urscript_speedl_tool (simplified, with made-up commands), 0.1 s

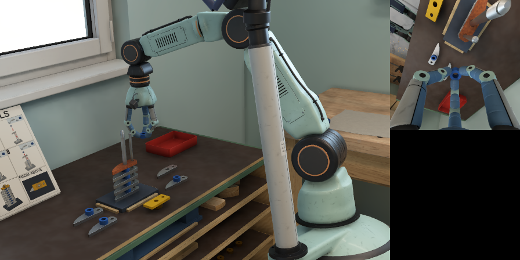R -177 517 1514, 0 100 -1, -79 1 61, 18, tips 0 -16 146, 15 9 146, -15 8 146. Base. Camera 707, -1 32 95, 100 4 0

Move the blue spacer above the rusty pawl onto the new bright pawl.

speedl(in_tool([-0.185, 0.028, 0.152, 0.00, 0.00, 0.00]), a=5)
rq_move(249)
set_thumb([0.000, 0.000, 0.000])
set_index([0.000, 0.000, 0.000])
set_middle([0.000, 0.000, 0.000])
set_base([0.000, 0.000, 0.00])
